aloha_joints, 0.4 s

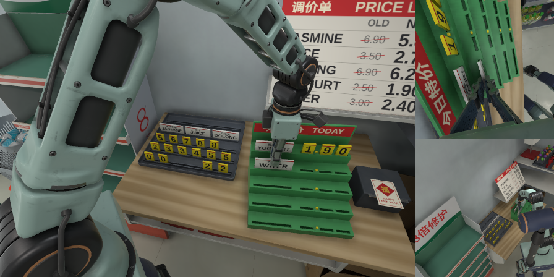R joints -9 33 -4 100 3 46 -136, 532 50 159, 1 0 -100, -64 -77 0, 5. Torso joints 437. Base. Camera 155 -230 658, 36 64 -68, 85 -53 -5
[-0.148, 0.576, -0.063, 1.754, 0.047, 0.807, -2.380, 0.04, 0.437, 0.000, 0.000, 0.000]

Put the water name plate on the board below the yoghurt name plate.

[-0.147, 0.584, -0.061, 1.755, 0.047, 0.797, -2.380, 0.00, 0.437, 0.000, 0.000, 0.000]
